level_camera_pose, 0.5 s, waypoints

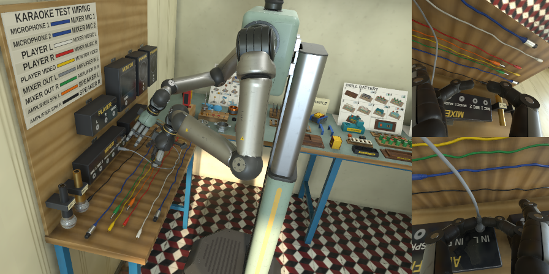R -264 700 1245, -47 88 3, -16 -6 -99, 7, tips 0 -15 130, 23 77 145, 0 10 131, -23 78 145. L -152 670 976, -40 91 -9, 19 -1 -98, 20, tips 0 20 129, 23 -99 132, 0 -18 131, -23 -102 129. Base. Camera 821, 4 48 88, 100 -9 0
R434675561453588503484494401007t500500500i500500500m500500500r500500500 L462667494460591491519499402020t500500500i500500500m500500500r500500500 B500500500

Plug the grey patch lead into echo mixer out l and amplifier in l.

R434675561453588503484494402010t500498500m500501500r500499500 L457673488459589479542498409020i500496496m500499500
